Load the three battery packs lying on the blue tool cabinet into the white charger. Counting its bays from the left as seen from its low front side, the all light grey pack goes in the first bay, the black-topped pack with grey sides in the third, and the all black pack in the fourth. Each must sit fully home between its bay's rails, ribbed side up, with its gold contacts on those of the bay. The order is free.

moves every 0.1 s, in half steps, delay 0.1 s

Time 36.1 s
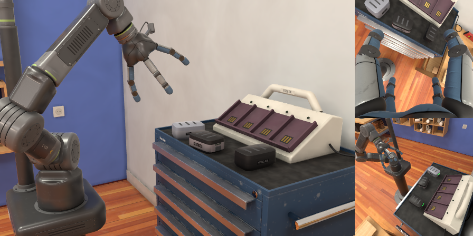C515 R488541517553580529527517405150t500414647i586500647m500586647r414500647e408556454

hold
Ri503500499r497500499
Ri511500495r489500495
Ri517500491r483500491
Ri521500487r479500487
Ri517500489r483500489
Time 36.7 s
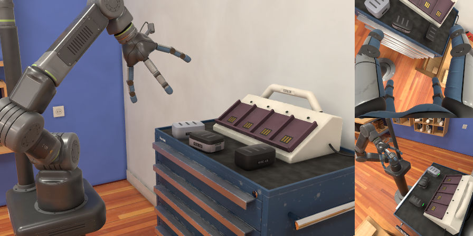C515 R488541517553580529527517405150t500414647i598500641m500586647r402500641e408556454

Ri512500492r488500492
Ri508500494r492500494
hold
Rt500501500
R506508509501504503500t500506500m500494500
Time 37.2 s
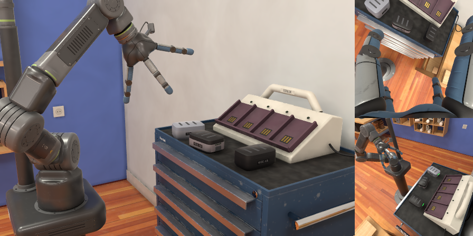C515 R488541517553580529527517405150t500414647i614500630m500586647r386500630e408556454

R519520523501508505500t500511500m500489500
R536540545504520512500t500512500m500489500
R553556567506534520500t500510500m500490500
R564570583508550526500t500507500m500489500
